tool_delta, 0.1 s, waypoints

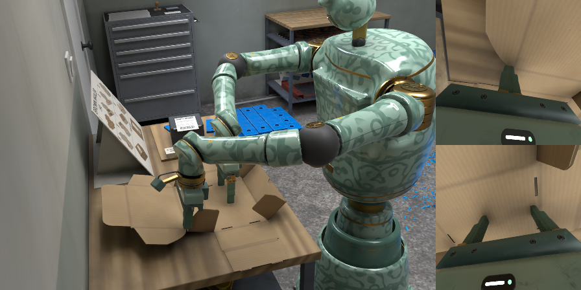R -19 721 1096, -6 100 -2, -27 0 96, 90. L -118 683 894, -14 99 -3, -24 -1 97, 0. Base. Camera 736, -3 46 89, 100 6 0

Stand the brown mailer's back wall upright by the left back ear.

R499501513501500500501 L484501478499496500500 B500500500
